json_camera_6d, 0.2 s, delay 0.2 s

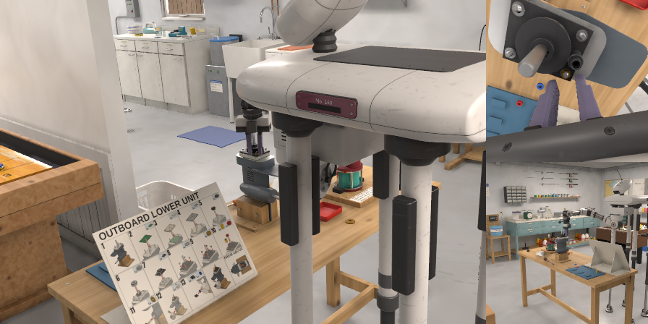R 41 -36 1840, 7 94 33, 98 -1 -20, 22. Base. Camera 858, -7 -94 -33
{"arm": {"position": [0.041, -0.036, 1.840], "rotation": [0.182, -0.333, 0.925, 0.981, -0.006, -0.195], "gripper": 0.022}, "base": [0.000, 0.000, 0.000]}

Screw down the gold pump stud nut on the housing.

{"arm": {"position": [0.048, -0.038, 1.846], "rotation": [0.183, -0.335, 0.924, 0.981, -0.005, -0.196], "gripper": 0.014}, "base": [0.000, 0.000, 0.000]}
